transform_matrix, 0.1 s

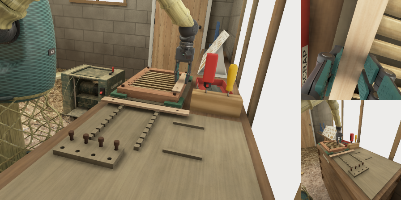R 807 47 69, 0 0 -100, -98 21 0, 35. Base. Camera 693 -975 344, -3 93 -36, 100 6 7
matrix: -0.211 -0.978 -0.004 0.807 -0.978 0.211 0.002 0.047 -0.001 0.004 -1.000 0.069; gripper: 0.035
base: 0.000 0.000 0.000

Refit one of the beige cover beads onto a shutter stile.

matrix: -0.211 -0.978 -0.004 0.807 -0.978 0.211 0.002 0.047 -0.001 0.004 -1.000 0.068; gripper: 0.050
